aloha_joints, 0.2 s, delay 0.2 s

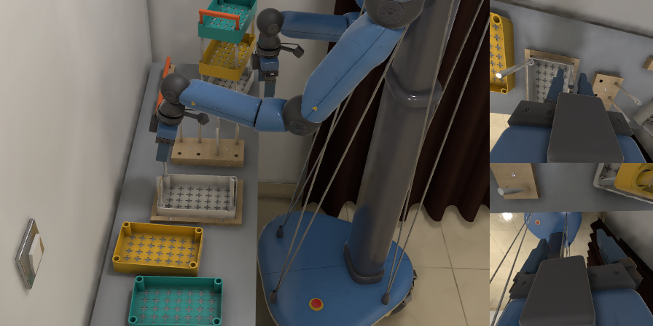R joints -2 -33 134 0 -101 2, 230 -210 161, 0 0 -100, 0 -100 0, 94. L joints -25 18 78 -3 -85 16, 549 7 133, 20 -3 -98, -16 -99 0, 30. Torso joints 781. Base. Camera 532 1216 1264, -12 -71 -70, -99 14 3
[-0.444, 0.318, 1.367, -0.058, -1.484, 0.278, 0.31, -0.037, -0.584, 2.340, 0.000, -1.757, 0.037, 1.00, 0.781, 0.000, 0.000, 0.000]

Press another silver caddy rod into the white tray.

[-0.494, 0.323, 1.579, -0.069, -1.705, 0.313, 0.31, -0.035, -0.585, 2.340, 0.000, -1.756, 0.035, 1.00, 0.781, 0.000, 0.000, 0.000]
